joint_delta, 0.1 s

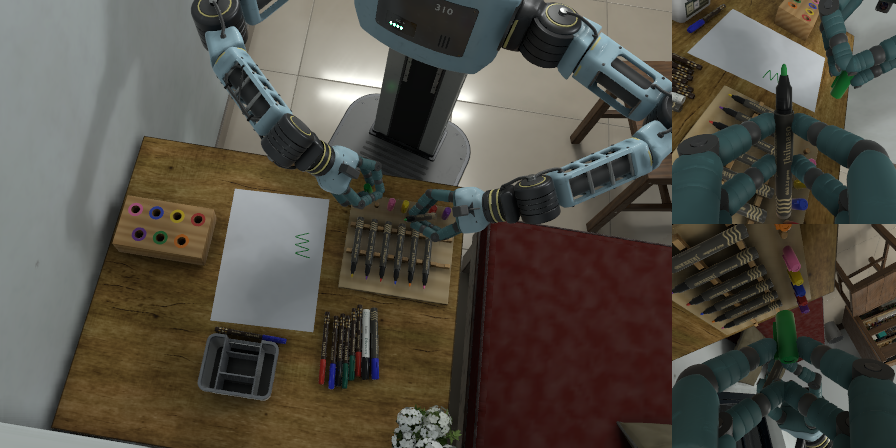R joints 88 26 -81 84 123 -71 -122, 462 57 189, -25 66 -71, -95 -4 30, 10, tips 18 -11 129, 19 15 131, -19 4 127, -19 -4 127. L joints 98 79 -102 120 -54 42 -112, 461 160 166, 28 -76 -59, -76 -55 34, 6, tips 19 11 130, 19 -12 130, -19 -11 130, -19 11 130. Torso joints 575. Base. Camera 957 171 1235, -36 -13 -93, -44 90 4

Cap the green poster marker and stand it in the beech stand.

R523473532394563445555490t500536472i500449444m500460455r500541455 L502449489493480462527494t500465476i500549442m500549442r500451445 T503
